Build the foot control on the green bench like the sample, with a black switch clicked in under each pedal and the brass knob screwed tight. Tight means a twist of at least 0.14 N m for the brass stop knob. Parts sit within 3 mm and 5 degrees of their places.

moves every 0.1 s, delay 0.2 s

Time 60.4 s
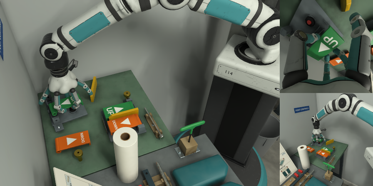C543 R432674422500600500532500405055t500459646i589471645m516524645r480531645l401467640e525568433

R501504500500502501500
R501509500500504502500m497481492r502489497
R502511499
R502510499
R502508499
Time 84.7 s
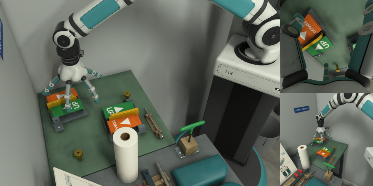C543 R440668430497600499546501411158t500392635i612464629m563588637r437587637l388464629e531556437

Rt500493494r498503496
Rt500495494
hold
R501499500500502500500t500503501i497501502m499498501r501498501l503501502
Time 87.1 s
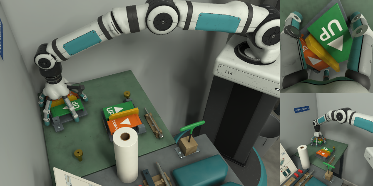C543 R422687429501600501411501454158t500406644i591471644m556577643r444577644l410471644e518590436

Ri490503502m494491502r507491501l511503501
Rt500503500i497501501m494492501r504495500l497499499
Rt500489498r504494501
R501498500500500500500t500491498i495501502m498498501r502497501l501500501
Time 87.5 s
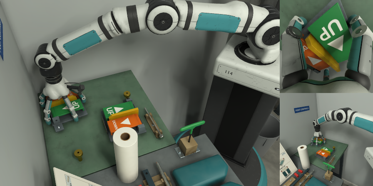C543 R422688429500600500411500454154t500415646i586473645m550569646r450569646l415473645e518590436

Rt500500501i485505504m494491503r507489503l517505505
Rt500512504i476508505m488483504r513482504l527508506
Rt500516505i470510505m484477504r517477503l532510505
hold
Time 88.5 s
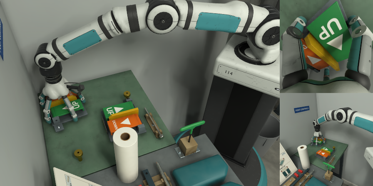C543 R422687429500600500412500453148t500414647i584474646m546566647r455565647l416473646e518589436

R515500505500486499500
R514500504501486500500i470505505m491475503l530511505
R511500503501488499500
R508500502
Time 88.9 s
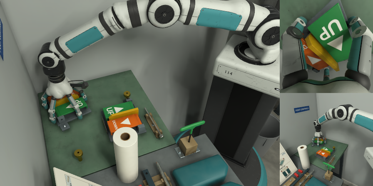C543 R426687430500600500420499440147t500415648i584475646m545567647r455565647l416473645e519582437

hold
hold
R504500501501498500500m492476502r511477502l531511505
hold
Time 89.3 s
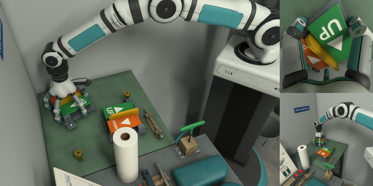C543 R427687431500600500425500434147t500415647i584474646m545566647r455565647l416473645e520580437

hold
hold
Rt500505501i485503504m496488502r505489502l515506504
Rt500501500i500501500m500501500r499500500l500500501
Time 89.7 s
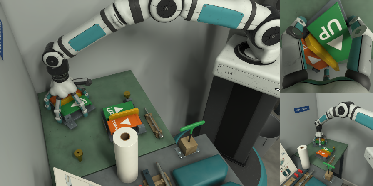C543 R428687431500600500425499434147t500414647i584473646m546565647r455565647l416473645e520580437

Rt500499500i501500500l499500500
Rr499500500
Rm501500500r500500501l500500501
Rt500499501i500500501m501500501
R501499500t500495499i504498499m504503500r497503500l497499499
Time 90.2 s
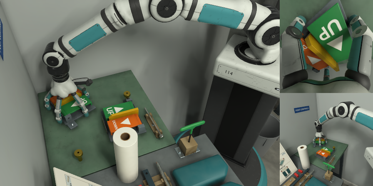C543 R428687431500600500426500433153t500412647i587473645m547569647r453567647l413472646e520580437

Rt500491496i507497497m509509497r491510497l495498497
Rt500490494i505497497m511511495r490512495l495498497
Rt500495497i502499499m510510495r492509496l498499499
Rt500500499m503503498r497503498
Rt500502501m499499500r500499500
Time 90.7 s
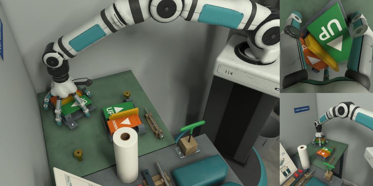C543 R428688431500600500426500433158t500402642i592470643m558579643r444578643l408470643e520580437

hold
hold
R501495500
R501489500
R502479501
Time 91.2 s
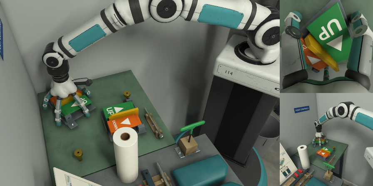C543 R428687431500600501426500433158t500404643i592470643m557578643r444577643l409470643e520580437

R502470501
R501466500
R501467500
R501472500
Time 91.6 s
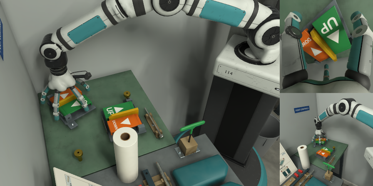C543 R428676431500600501426500433158t500404643i592470643m557578643r444577643l409470643e522573437

R501478500
R501485500
hold
R502498501
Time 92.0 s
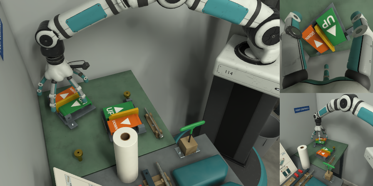C543 R428666431500600501426500433158t500404643i592470643m557578643r444577643l409470643e524569437

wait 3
Ri501499499m500499500l499500499
Rt500502501i507498497m499498501r501499501l493498497
Rt500504502i511496493m498497502r502497502l489496494
Rt500505503i515495490m497496503r503496503l485495490
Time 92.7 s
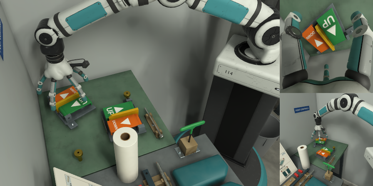C543 R428666431500600501426500433158t500405644i596469641m556577644r444577644l404469641e524568437

Rt500504502i512496491l488496491
Rl490497493
Ri505498496m499499501
Rl496499497
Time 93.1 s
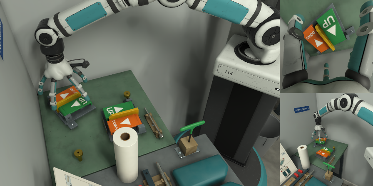C543 R428666431500600501426500433158t500410646i609465632m554573646r447574646l390464631e524568437

Ri503499498r500499500
R505497499t500504500m497497500r502497500
R512496496500501500500t500507500i501500499m495494500r504494500
R522494493499502500500t500509500m494492500r506492500
R531492490499503500500t500510500m494492500r506492500
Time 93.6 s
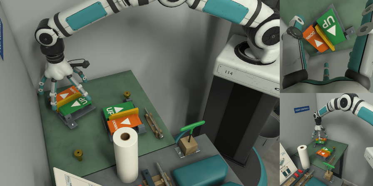C543 R429665431500600501426500433158t500413647i613463629m551571647r448571647l387463629e525566437

R537491488499504501500t500509500m494492500r506492500
R539493487499504501500t500507500m494492500r506492500
R540495487499504500500t500506500m494491500r506491500
R540497487499504500500t500506500m494491500r507491500
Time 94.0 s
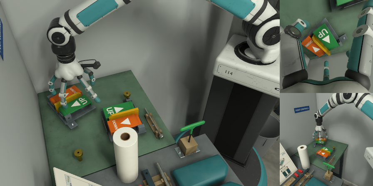C543 R443663426499600499422499437134t500425647i610464632m544561647r456561647l387463629e535550435

R540498487499504500500t500506500m494491500r507491500
R540499487499504500500t500507500m494491500r507491500
R540499487499504500500t500508500m493491500r507491500
R540499487499504500500t500508500m493491500r507491500
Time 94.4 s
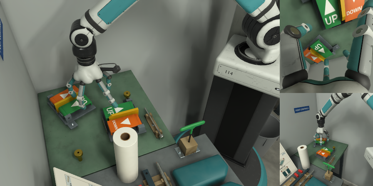C543 R460662420498600498418497442111t500433647i610464632m536550647r464550647l387463629e545539433

R539498487499504500500t500508500m493491500r507491500
R539498487498504500500t500508500m493490497r507490497
R540499487498504500500t500509500m493490493r507490493
R540500487499503500500t500510500m493491489r506491489
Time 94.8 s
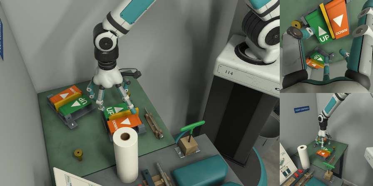C543 R478662414497600497415496448086t500443647i610464632m528539647r472539647l387463629e556531432

R539502488499504500500t500510499m494492489r506491489
R538506488499504500500t500511494m494492492r506492492
R537512488498504500500t500511490m494492496r506492496
R534519489498504500500t500511488m494491499r506492499
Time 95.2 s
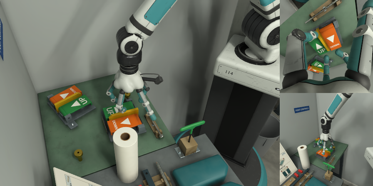C543 R495663408496600495412494453058t500455646i610464632m519527635r481526635l387463629e566526431

R531524490499504499500t500510492m494491500r506491500
R528527491499504499500t500510496m497496500r503496500
R523524493499503500500t500508499m497496500r503496500
R517517495499502500500t500506500m497497500r502497500
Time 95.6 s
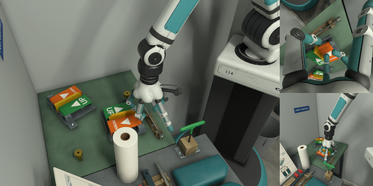C543 R510672403496600494409494459032t500470633i610464632m512517633r488517633l387463629e566526427

R511510497499502500500t500505500m498497500
Rt500506500
Rt500506500
R500499501t500501499
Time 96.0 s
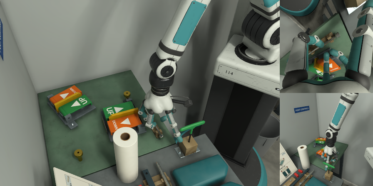C543 R516679401496600493408493462021t500478633i610464632m510514633r490514633l387463629e564527425

Rt500503497i502499498m498497498r503496498l501500501
Rt500502500m500499500r500499500l501500500
Rm500501500
Rt500501501i504499496m501501501l499500499
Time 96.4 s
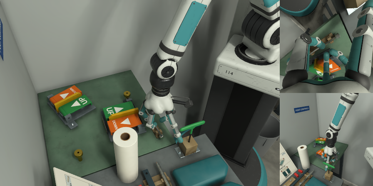C543 R516679401496600493408493462015t500482631i609464632m509512632r491512632l387463629e564527425

Rl498499498
Rr500501500
Ri503499498l496499496
hold
Ri502499498
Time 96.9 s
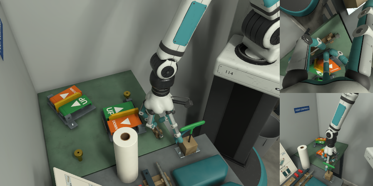C543 R516679401496600493408493462016t500484633i610464632m510513633r491513633l390464632e564527425

R500500501
Ri501500499
hold
hold
R500504501
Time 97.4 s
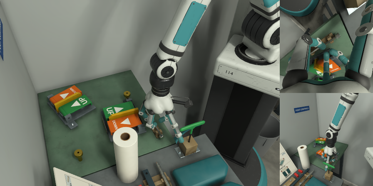C543 R516679401496600493408493462016t500484633i612464630m510513633r491513633l390464632e564528425

R500509501
R500511502
R499512502500499500500
R500512501
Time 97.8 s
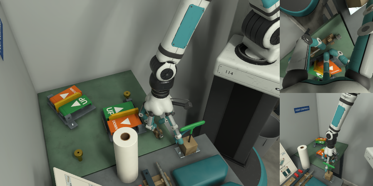C543 R516682402496600492408493462016t500484633i615463627m510513633r491513633l390464632e561529424

R502511501t500502500m499498500r501499500l498499498
R503508501t500505500m497496500r503496500
Rt500505500m496496500
R503505502t500505500m496496500r503496500
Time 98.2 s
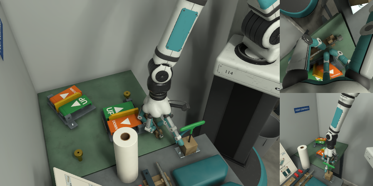C543 R515685401498599489408494462010t500487633i620462621m508510633r492511633l389464631e558531424

Rt500505500m496495499r503496500l498499498
Rt500501500m496495500r503496499
Rt500499500m495495501r504495500
Rt500501499m498499498r502499498
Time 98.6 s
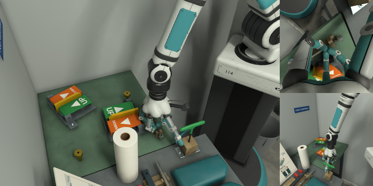C543 R515685401498599489408494462003t500491633i620462622m506507634r493508634l389464631e558531424

Rt500504498m497498496r503498497l500501500
Rt500505498m497498495r504499496l503501503
Rt500504498m496497496r504498497l505502504
Rt500503498r504498497l505502504
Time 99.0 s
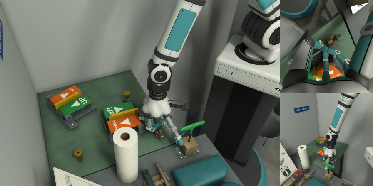C543 R515685401499599489408494462000t500493632i620462622m506505633r493506633l390465632e558532424

R503504502t500503498r505497497l506502504
R503500502l506502505
R503495502l506502504
R502486501t500503498i493501507l507502504
R498479501t500501500i493501507m497499498r503500499l504501502
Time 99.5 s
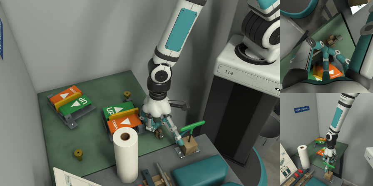C543 R516684401498600491408494462000t500494631i617463625m506505633r494505633l400468640e559531424

R483477498502497501500i494501505l503501501
R466479494502495500500i494502505l499500500
R456486491502494500500i494502505m497498498r502499498l497499498
R452493490502493500500i494502505
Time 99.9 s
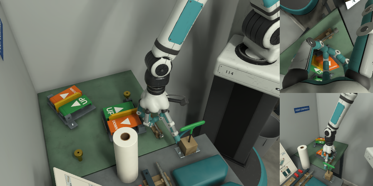C543 R508675400497600493409494458000t500493632i609464632m506505633r494506633l403469641e563528426

R451497490501493499500l497499498
R451499490501493499500i495502504
R451499490501493500500
R451500490501493500500
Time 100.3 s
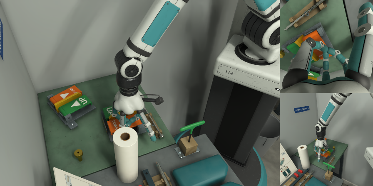C543 R486673395499600495414497448000t500493632i604466637m506505633r493506633l399468639e552536423

R452503490501493500500
R454507490501494500500
R459515491501494500500
R466521493501494500500
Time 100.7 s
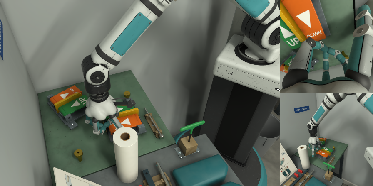C543 R462676390501600497421499439000t500493632i602467638m506505633r493506633l399467639e540549419

R476519495500495500500
R485512497500497501500
R494505499
hold
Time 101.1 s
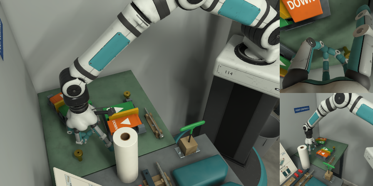C543 R453683388502600498425500434000t500493632i602467638m506505633r493506633l399467639e531563417

hold
hold
hold
hold
hold
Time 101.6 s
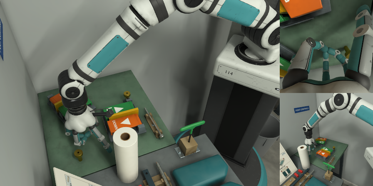C543 R452684388501600498425500434000t500493632i602467638m506505633r493506633l399467639e531563417

hold
hold
R501498500
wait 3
R502491500
R504483501t500501499m498498497l499500499
R516479503500503500500t500498500i503499498m500501498r500501499l497499498
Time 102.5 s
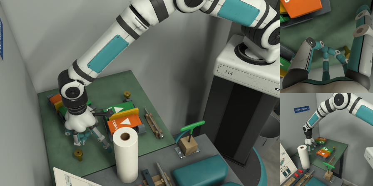C543 R452683388501600498425500434000t500493632i602467638m506505633r493506633l399467639e531562417

R530480506500507501500t500493500i508497494m503505499r498505499l492497494
R541484509500509501500t500490501i510496491m505508500r496507500l490496492
R547490511500510501500i508497493r496506501l492497493
R550496511500510501500r498504501
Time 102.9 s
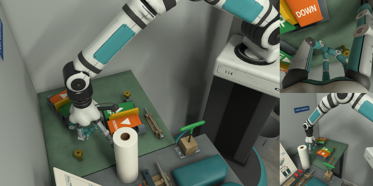C543 R461675389500600498421499439006t500489632i607465635m508508632r492508632l394466635e540549419

R550498510499510501500i504499496m500502500
R550499511499510501500i502500498
R550499511500510501500i501500499
R551500511500511501500i502499498
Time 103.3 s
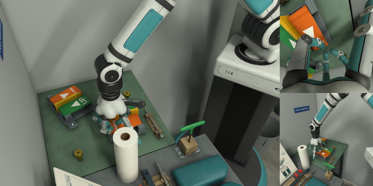C543 R486673395497600497411496454018t500483633i611464631m511514633r490513633l388463629e552536422

R549503511499511501500i503499497
R545508510499509501500
R540511508500508501500i501499498
R530510506500507500500
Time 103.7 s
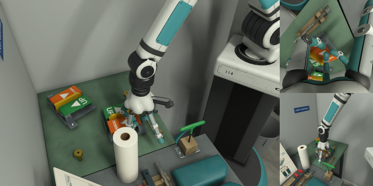C543 R505675399494600497406494468018t500483633i612464630m510514633r490514633l388463629e563528424

R519508505499504500500i502499498
R509504503499502500500
hold
Ri502500498
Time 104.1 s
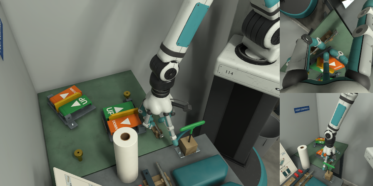C543 R516679401493600497403493476018t500483633i610464631m510514633r490514633l388463629e565527424

hold
hold
Ri502499498
hold
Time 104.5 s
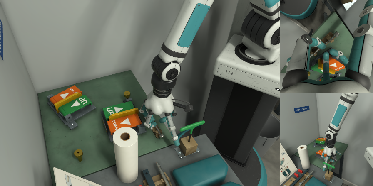C543 R516679401493600497403493476018t500483633i611464631m510514633r490514633l388463629e565527424

hold
Ri501500499
hold
R500500501
hold
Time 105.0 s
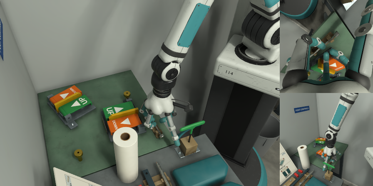C543 R516679401493600497403493476018t500483633i612464630m510514633r490514633l388463629e565527424

hold
hold
R500504501
R499509501501500499500
R499512501
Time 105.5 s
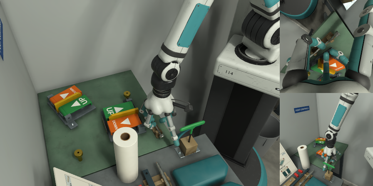C543 R516679402493600497403493476018t500483633i611464631m510514633r490514633l388463629e564528424

R500512501
R501511501
R501508501
R500504500
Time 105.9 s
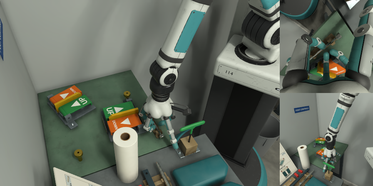C543 R516685402494600498403494476018t500483633i611464631m510514633r490514633l388463629e560531422

R500501500
hold
R501499501t500502500m499499500r502499500
Rt500505500m497496500r504496500
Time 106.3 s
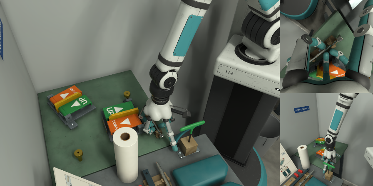C543 R516687402494600498403494476018t500483633i611464631m510514633r490514633l388463629e558532421

Rt500505500
Rt500505500m497496500r503495500
Rt500505500m497496500r503495500
Rt500505500m497496500r503495500
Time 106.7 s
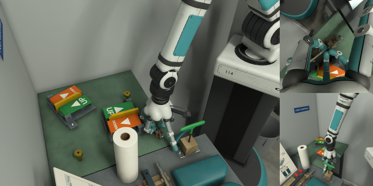C543 R516687402494600498403494476008t500489633i611464631m508510633r493510633l388463629e559532421

Rt500500499m496496500r501499499
Rt500499499m495495501
Rt500503498i501500499m498499497r503497497
Rt500506497i499500501m497498495r504495496l504501504
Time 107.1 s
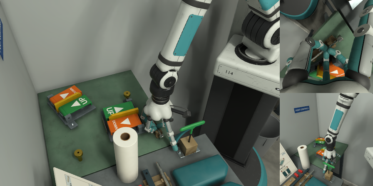C543 R516687402494600498403494476004t500490633i611464631m506506635r493508634l388463629e559532421

Ri497501503r505495496l506502505
Rt500506496i495502504l506502505
Ri493502505m496496496r504494495l506502505
Ri494502505l506502505
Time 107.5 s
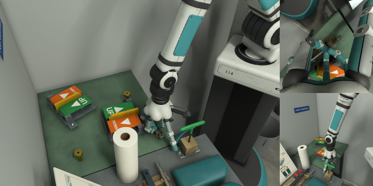C543 R516687402494600498403494476003t500491633i608465634m506507633r494508634l393465634e559532421

Ri494502504l506502505
Ri494502504l506502504
R501495501
R500490501i494502503l503501502
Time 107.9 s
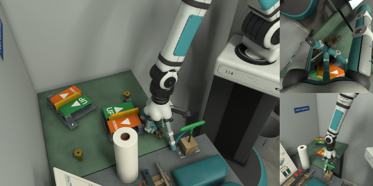C543 R516687402494600498403494476003t500491633i600468640m506507633r494508634l399467639e559532421

R499481501i494502503l504502503
R496474500i494502503l504502503
R483471497500497499500i494502503m496496496r505494495l502501501
R468472493501494499500
